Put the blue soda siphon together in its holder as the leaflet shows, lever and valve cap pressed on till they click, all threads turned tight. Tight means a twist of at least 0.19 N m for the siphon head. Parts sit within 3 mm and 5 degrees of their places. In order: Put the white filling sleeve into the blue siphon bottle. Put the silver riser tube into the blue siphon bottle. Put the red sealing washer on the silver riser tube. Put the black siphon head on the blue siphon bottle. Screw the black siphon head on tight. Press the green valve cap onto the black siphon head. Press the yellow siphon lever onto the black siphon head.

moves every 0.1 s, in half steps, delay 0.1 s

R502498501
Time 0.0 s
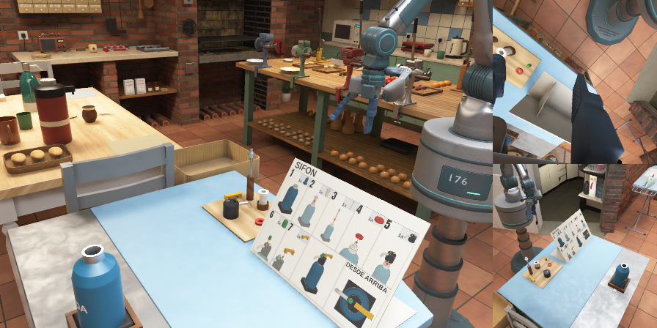C523 R590596530500600500586500449090e658467551

R497498505500502500500
R488498511500504500460
R468502522500510500460
R447510536498518499471
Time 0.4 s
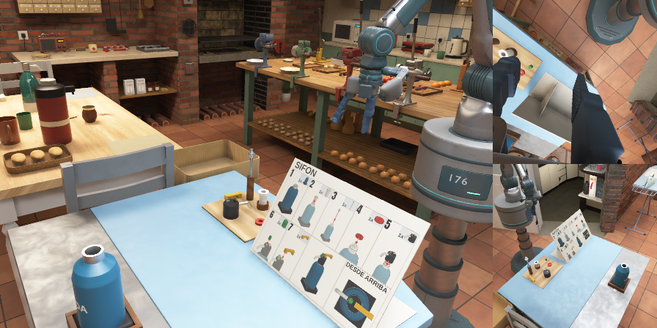C523 R586596533501600500584500446050e655468552

R426520543497528497500
R406532546497536497500
R397544542498544499500
R396552536496550499500
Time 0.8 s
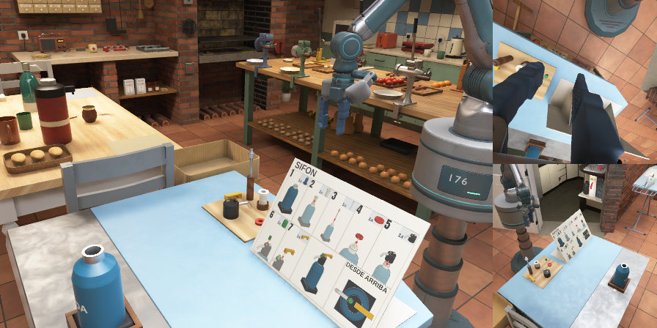C523 R570602541503600498571496429047e643474554

R398558529496552499500
R399566523494554499500
R401572516494556499500
R404576511494554501500
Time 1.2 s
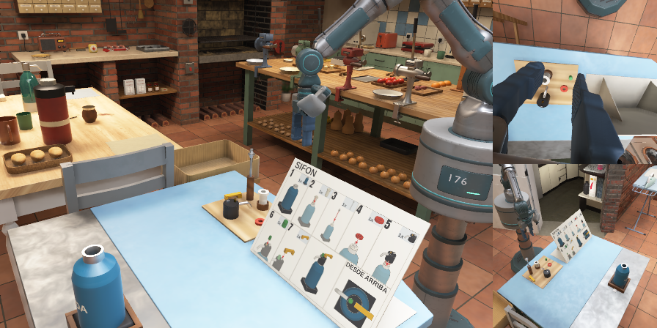C523 R547616547504600492538491408047e623490557

R406582505495550503500
R411586499495548503500
R425582496497540503500
R441572494497530503500
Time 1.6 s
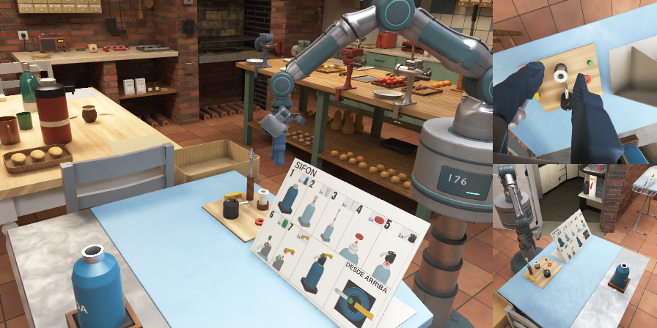C523 R528634548502599488502488401047e606511559

R462554495497520505500
R481536497499512504500
R493518498499506504500
hold
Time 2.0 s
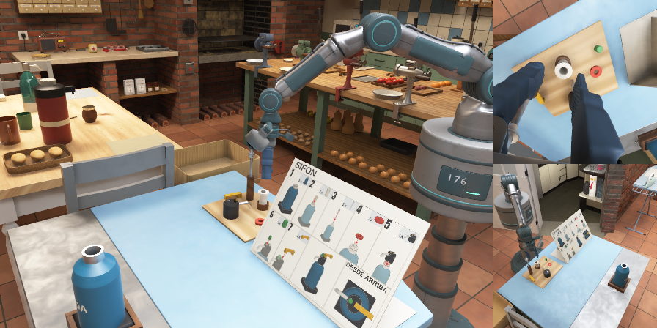C523 R520646547499599486489486402047e599526559

hold
R502496500500500500500
hold
R502500500
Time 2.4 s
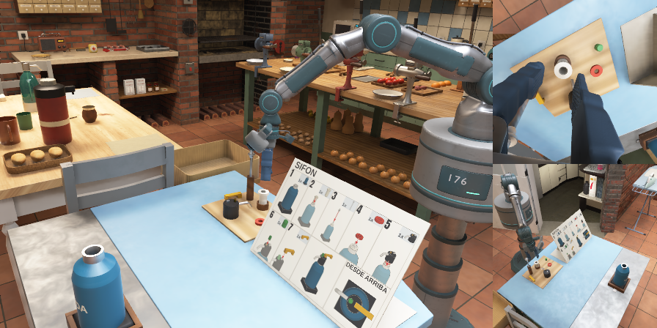C523 R520646547499599486488486402047e599527559

R500508500
R500522498
R497536497
R495546495
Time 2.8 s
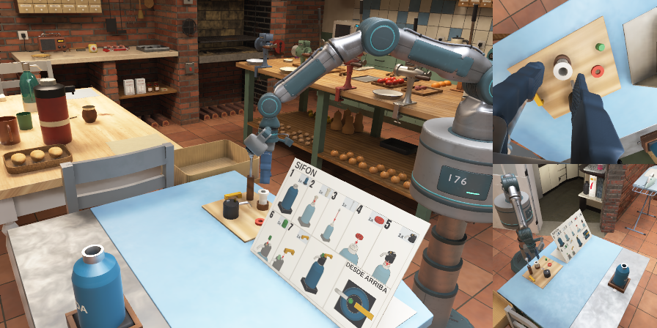C523 R519651546499599486488486402047e598531559

R495544497
R500538498
R502526501
R503514503500500502484
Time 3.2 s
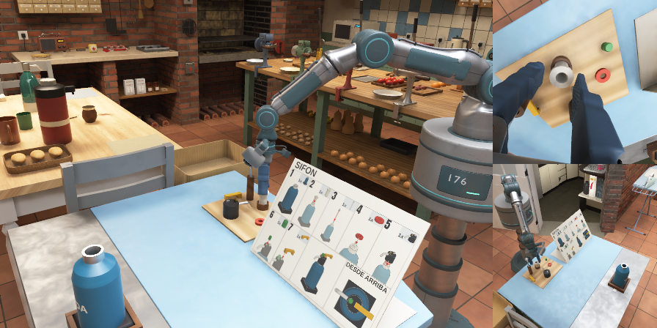C523 R518659546499599486488486402047e596538558

R503504503
hold
hold
R502494501
R502484501500500500493
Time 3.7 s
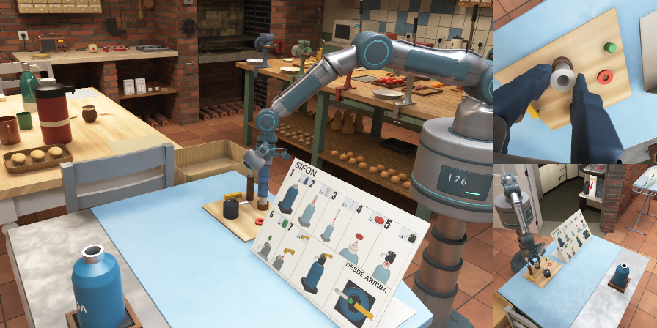C523 R518661546498599486489486402036e596539559

R502470501500500500504
R504448501
R507426502
R512402507500498500500
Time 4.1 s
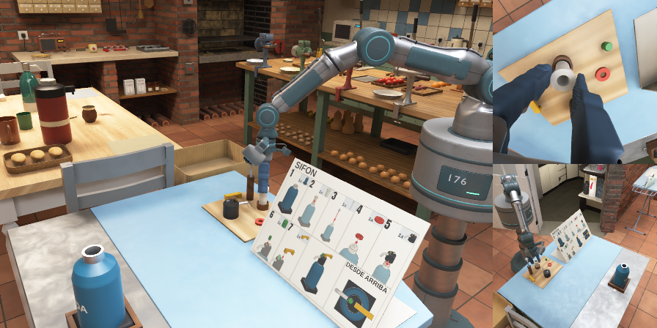C523 R518653546498599486489486402036e598531559

R519388512
R523382519500496498500
R524382523500496498500
R520382524500496498500
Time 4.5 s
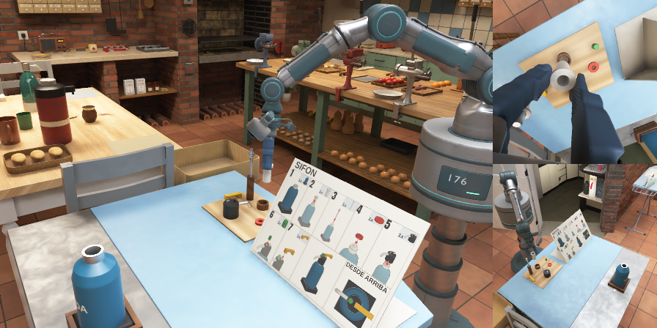C523 R521630549498599486491486401036e605513561

R514380523500494498500
R506380523500494498500
R498382525500494500500
R489384523
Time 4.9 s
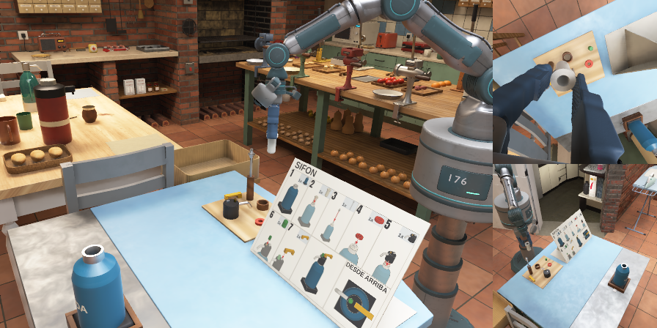C523 R523605554499599486494486401036e613502564

R482392519500496498500
R477412514
R478436512500498500500
R483464508500498500500
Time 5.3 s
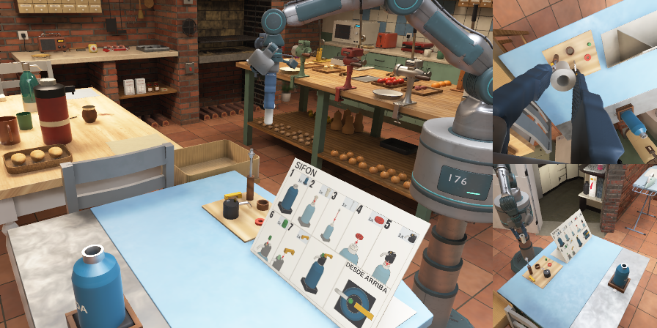C523 R518584558499599486496486401036e612502565

R489482505
hold
hold
hold
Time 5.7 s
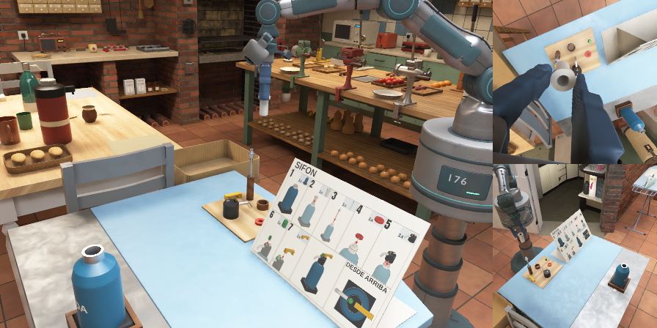C523 R515581558500599486497486401036e611504565

hold
hold
hold
R506494501
hold
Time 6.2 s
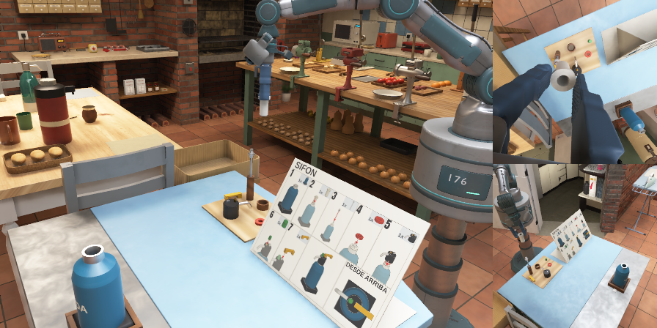C523 R515581558500599486497486401036e611504565

hold
R504498501
hold
hold
B502502499
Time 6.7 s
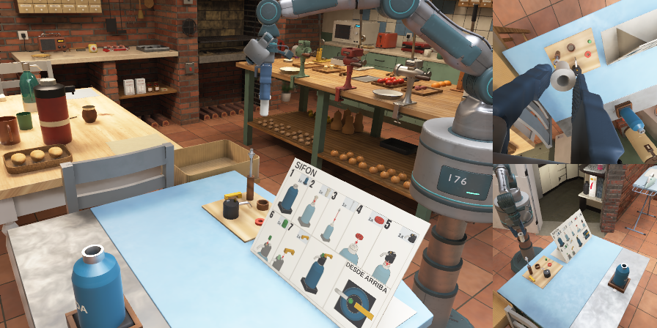C523 R516581558500599486497486401036e611504565

B507506498
B512511496
B517515494
B521520493
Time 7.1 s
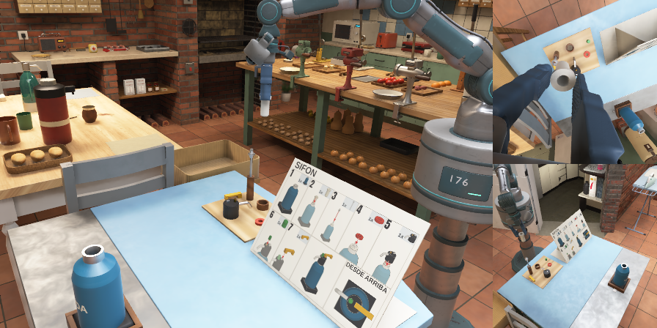C523 R516581556500599486496486401036e612504562

B526524491
B531528490
B535531489
B538534487
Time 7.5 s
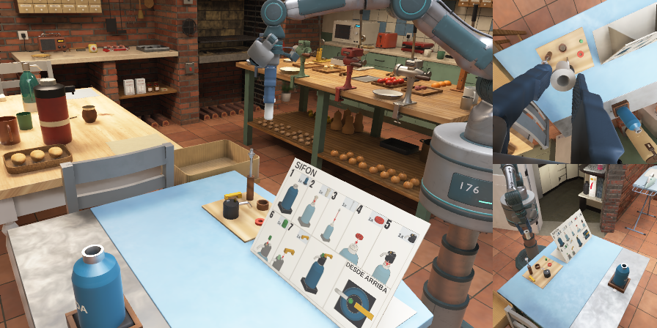C523 R519581546499599486494486401036e615503550

B542537486
B545540485
B548543484
B550545483
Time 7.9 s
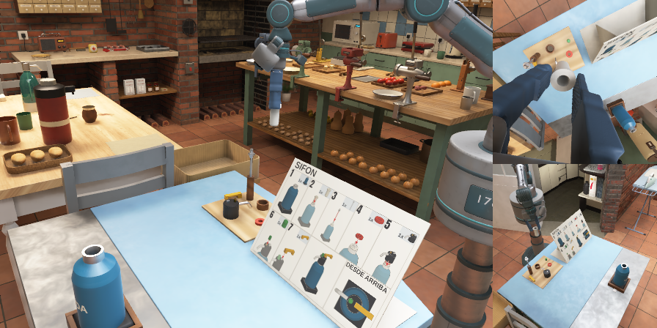C523 R522581531499599486490486402036e618504530

B552547483
B553548483
B555549482
B555549481
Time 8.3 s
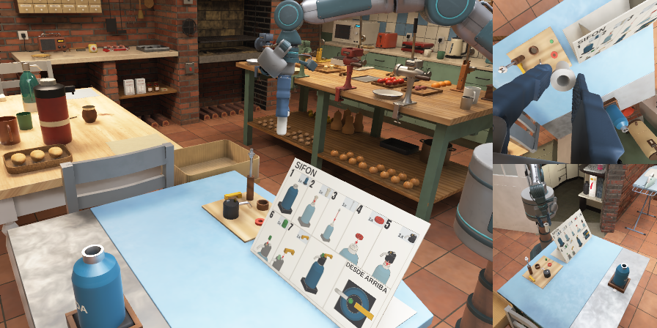C523 R527581507498599486484486402036e622504498

B555549482
B555548482
B554548482
B552547482
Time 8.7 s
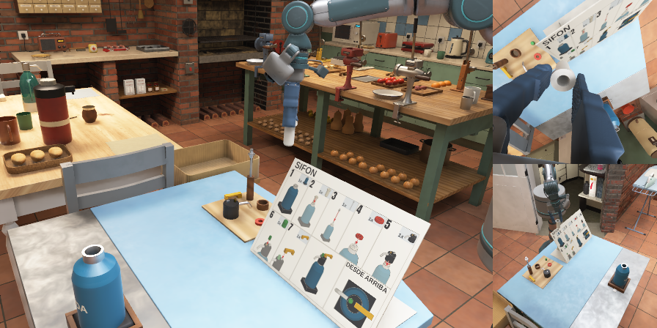C523 R529581489497599486479486403036e624504478

B551545483
B549543484
B546541485
B542538486
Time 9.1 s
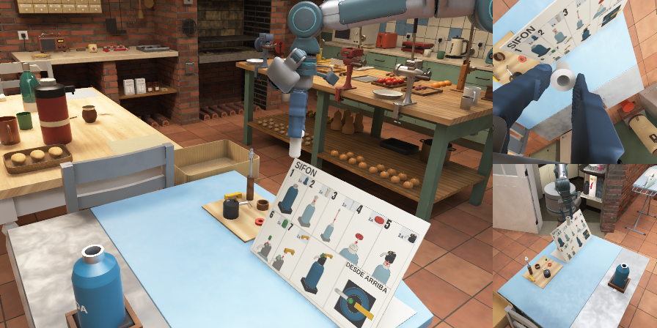C523 R530581468496599486474486404036e624504454

B539535487
B536532488
B532529490
B527525491
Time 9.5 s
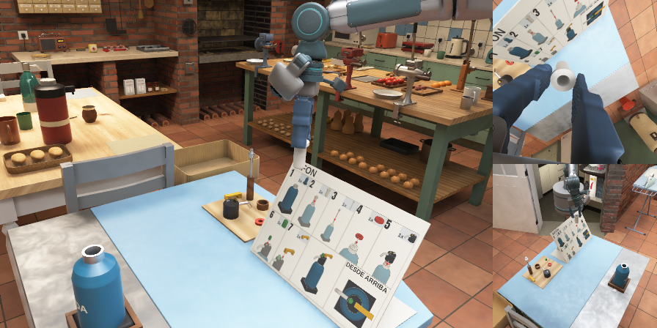C523 R531581453496599486471486405036e624504434

B522521492
B518516494
B513512496
B508507497
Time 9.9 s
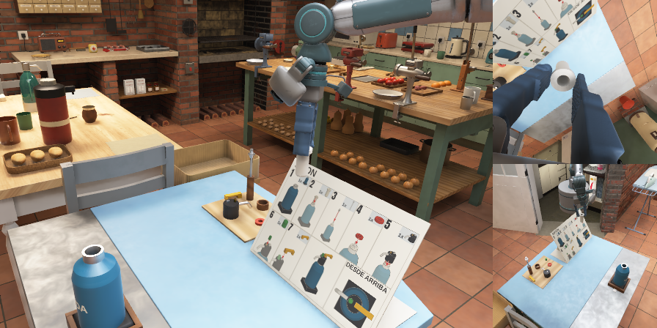C523 R531581443496599487468486406036e624504422

hold
B504501499
B509500498
B516501496
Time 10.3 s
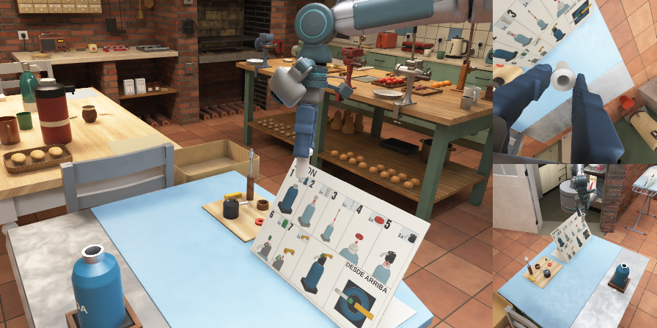C523 R530581442495599486468486406036e623504420

B522501494
B528501492
B534501491
B540502489
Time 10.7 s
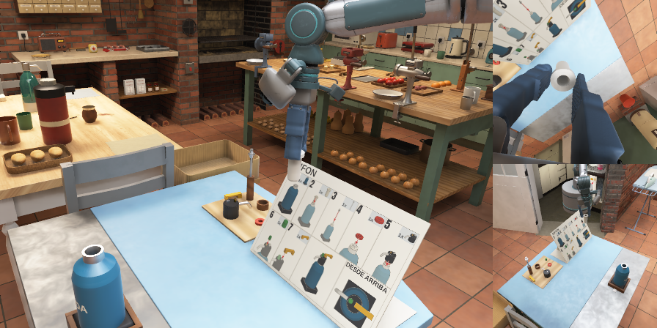C523 R524581437495599487466486407036e617504414

B546502488
B551502487
B555503486
B559503484
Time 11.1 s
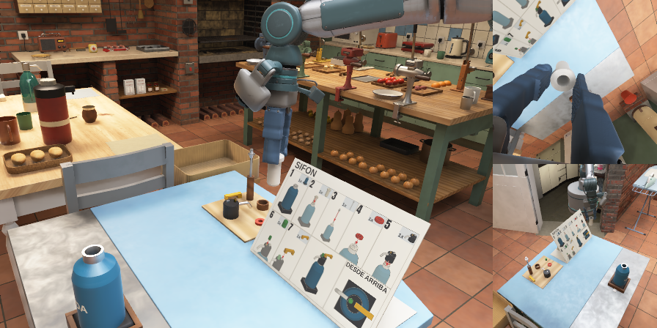C523 R510581430495599487463486408036e600504401

B563502483
B566502483
B568503482
B569503482
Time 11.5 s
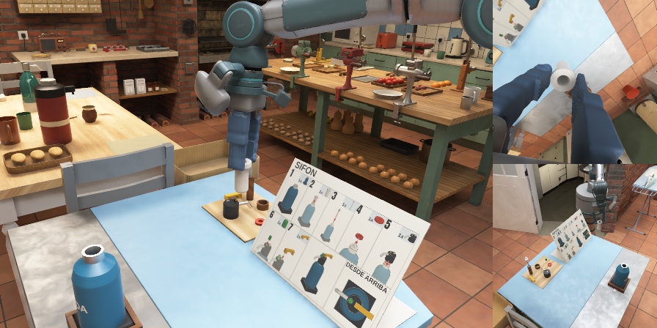C523 R495581422494599487459486410036e585504391

B570503482
B570503481
B570503481
B570503482
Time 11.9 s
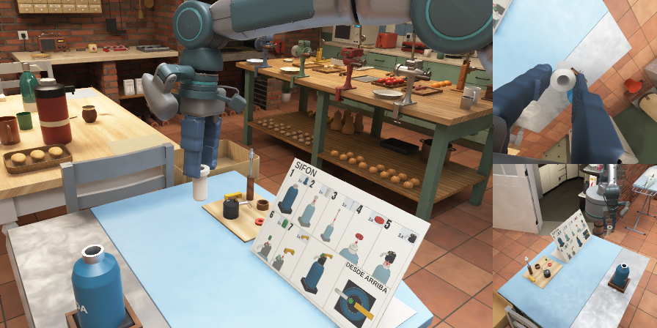C523 R475581413493599487454486413036e563504377

B569502482
B566502482
B563503483
B560503484
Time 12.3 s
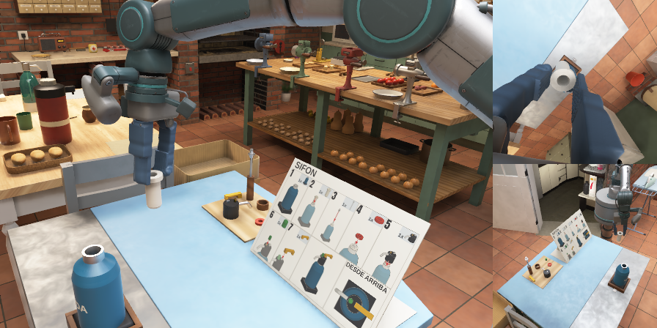C523 R452581405493599488448486416036e536504362

B556502485
B552502487
B547502488
B541502489
